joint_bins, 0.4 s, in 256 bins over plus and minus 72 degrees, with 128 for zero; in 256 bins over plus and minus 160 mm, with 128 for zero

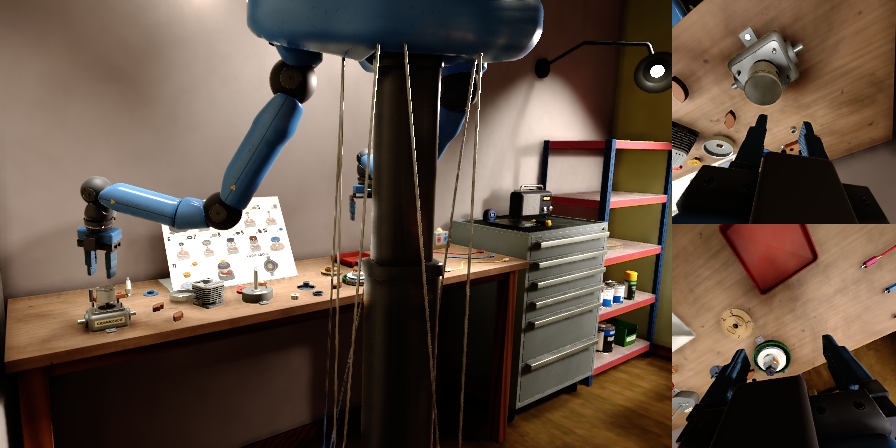R joints -8 37 73 0 -110 8, 635 -142 215, 0 0 -100, 0 -100 0, 94. L joints 76 24 81 11 -98 88, 250 708 139, 21 6 -98, 31 94 12, 42. Torso joints 825. Base. Camera -1098 384 464, 96 -23 -15, -23 -97 1

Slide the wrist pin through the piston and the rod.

128 128 128 128 128 128 255 125 129 120 136 146 154 114 128 128 128 128
